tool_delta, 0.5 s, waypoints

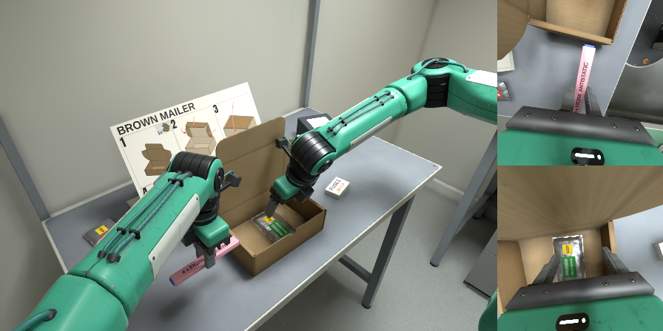R 88 583 630, -22 94 26, 77 0 64, 86. L -86 538 427, 0 100 1, 65 1 -76, 19. Base. Camera 646, 0 59 81, 100 0 0

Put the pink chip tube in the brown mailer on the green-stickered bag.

R501548487500498498501 L593502499500500500498 B500500500
